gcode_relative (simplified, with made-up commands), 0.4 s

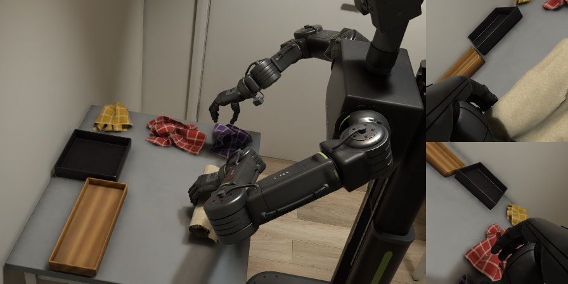R 390 -204 152, 0 0 -100, 100 0 0, 36, tips 12 15 104, 18 64 105, 3 64 105, -11 64 102, -23 66 92. L 397 40 50, 1 -2 -100, -100 6 -1, 40, tips 14 -12 105, 18 -65 105, 3 -65 105, -11 -64 103, -23 -62 92. Base. Camera 336 1093 1111, 5 -78 -63, -98 -15 11

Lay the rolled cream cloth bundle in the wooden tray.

T1 G91 G1 X0.0 Y0.0 Z0.0 A0.0 B0.0 C0.0 S36.4
T2 G91 G1 X6.6 Y1.7 Z17.4 A0.1 B-0.6 C0.5 S25.6
